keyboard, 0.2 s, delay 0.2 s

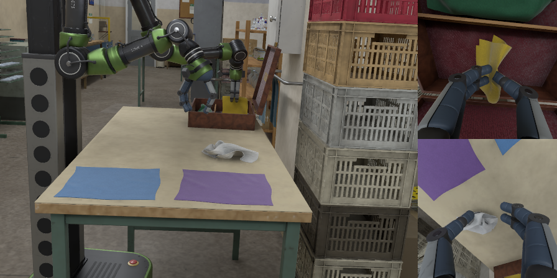R -25 254 1397, 0 100 0, -91 0 42, 46, tips 0 -32 146, 12 31 147, -12 31 147. L 133 328 2079, 0 100 -2, 4 2 100, 0, tips 0 15 145, 12 0 146, -12 -3 146. Base. Camera 1286, 1 25 97, 100 -5 0

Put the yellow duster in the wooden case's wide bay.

L> d1 f10 w14 k3
